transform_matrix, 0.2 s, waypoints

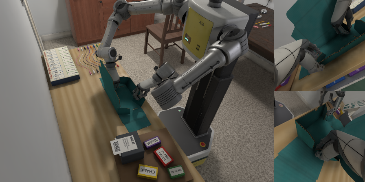R 568 -144 19, 20 -13 -97, -16 97 -16, 0, tips 17 40 134, 25 54 134, 5 53 134, -11 47 60. L 442 30 54, 23 3 -97, -97 -9 -24, 31, tips 15 -28 134, 25 -84 135, 7 -67 135, -11 -43 71. Base. Camera 778 806 911, -27 -67 -69, -94 35 3
right matrix: -0.967 -0.158 0.201 0.568 -0.187 0.974 -0.130 -0.144 -0.175 -0.163 -0.971 0.019; gripper: 0.000; thumb: 0.017 0.040 0.134; index: 0.025 0.054 0.134; middle: 0.005 0.053 0.134; ring: -0.011 0.047 0.060
left matrix: 0.097 -0.967 0.235 0.442 -0.995 -0.093 0.032 0.030 -0.009 -0.237 -0.971 0.054; gripper: 0.031; thumb: 0.015 -0.028 0.134; index: 0.025 -0.084 0.135; middle: 0.007 -0.067 0.135; ring: -0.011 -0.043 0.071
base: 0.000 0.000 0.000

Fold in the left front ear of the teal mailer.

right matrix: -0.967 -0.158 0.200 0.567 -0.187 0.973 -0.134 -0.146 -0.174 -0.167 -0.971 0.013; thumb: 0.030 0.070 0.120; index: 0.023 0.047 0.131; middle: 0.005 0.042 0.128; ring: -0.011 0.046 0.060
left matrix: 0.099 -0.962 0.254 0.441 -0.995 -0.094 0.032 0.026 -0.007 -0.256 -0.967 0.052; gripper: 0.029; thumb: 0.015 -0.030 0.134; middle: 0.007 -0.070 0.135; ring: -0.010 -0.043 0.071
